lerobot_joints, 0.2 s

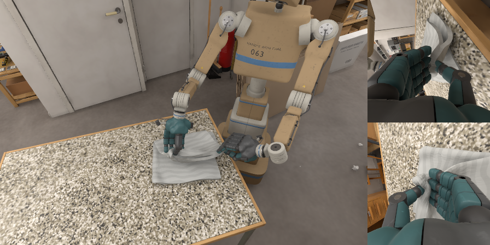R joints 28 23 86 22 -82 154, 675 -332 132, 50 2 -87, -73 -53 -43, 3, tips 0 -18 179, 43 11 183, 14 11 183, -14 11 183, -43 11 183. L joints 45 0 46 67 -89 -99, 572 -91 130, -19 -87 -46, 20 43 -88, 2, tips 0 24 180, 43 -3 183, 14 -3 183, -14 -3 183, -43 -3 183. Torso joints 547. Camera 1260 -39 1049, -63 -25 -74, -35 94 -3
{"right_j1.pos": 28.2, "right_j2.pos": 22.8, "right_j3.pos": 86.0, "right_j4.pos": 21.5, "right_j5.pos": -82.3, "right_j6.pos": 154.2, "right_grip.pos": 2, "right_thumb_x.pos": 0.0, "right_thumb_y.pos": -17.8, "right_thumb_z.pos": 178.5, "right_index_x.pos": 42.7, "right_index_y.pos": 10.7, "right_index_z.pos": 182.9, "right_middle_x.pos": 14.2, "right_middle_y.pos": 10.7, "right_middle_z.pos": 182.9, "right_ring_x.pos": -14.2, "right_ring_y.pos": 10.7, "right_ring_z.pos": 182.9, "right_little_x.pos": -42.7, "right_little_y.pos": 10.7, "right_little_z.pos": 182.9, "left_j1.pos": 44.8, "left_j2.pos": 0.0, "left_j3.pos": 45.7, "left_j4.pos": 67.0, "left_j5.pos": -88.8, "left_j6.pos": -98.8, "left_grip.pos": 1, "left_thumb_x.pos": 0.0, "left_thumb_y.pos": 23.9, "left_thumb_z.pos": 179.5, "left_index_x.pos": 42.7, "left_index_y.pos": -3.4, "left_index_z.pos": 183.4, "left_middle_x.pos": 14.2, "left_middle_y.pos": -3.4, "left_middle_z.pos": 183.4, "left_ring_x.pos": -14.2, "left_ring_y.pos": -3.5, "left_ring_z.pos": 183.4, "left_little_x.pos": -42.7, "left_little_y.pos": -3.4, "left_little_z.pos": 183.4, "t1.pos": 546.6}

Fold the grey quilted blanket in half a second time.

{"right_j1.pos": 31.7, "right_j2.pos": 23.0, "right_j3.pos": 85.2, "right_j4.pos": 19.9, "right_j5.pos": -87.2, "right_j6.pos": 152.4, "right_grip.pos": 0, "right_thumb_x.pos": 0.0, "right_thumb_y.pos": -13.9, "right_thumb_z.pos": 176.8, "right_index_x.pos": 42.7, "right_index_y.pos": 8.8, "right_index_z.pos": 182.0, "right_middle_x.pos": 14.2, "right_middle_y.pos": 8.8, "right_middle_z.pos": 182.0, "right_ring_x.pos": -14.2, "right_ring_y.pos": 8.8, "right_ring_z.pos": 182.0, "right_little_x.pos": -42.7, "right_little_y.pos": 8.8, "right_little_z.pos": 182.0, "left_j1.pos": 44.9, "left_j2.pos": 0.1, "left_j3.pos": 49.7, "left_j4.pos": 66.7, "left_j5.pos": -90.4, "left_j6.pos": -96.3, "left_grip.pos": 0, "left_thumb_x.pos": 0.0, "left_thumb_y.pos": 20.7, "left_thumb_z.pos": 178.5, "left_index_x.pos": 42.7, "left_index_y.pos": -1.5, "left_index_z.pos": 182.4, "left_middle_x.pos": 14.2, "left_middle_y.pos": -1.5, "left_middle_z.pos": 182.4, "left_ring_x.pos": -14.2, "left_ring_y.pos": -1.5, "left_ring_z.pos": 182.5, "left_little_x.pos": -42.7, "left_little_y.pos": -1.5, "left_little_z.pos": 182.4, "t1.pos": 546.7}
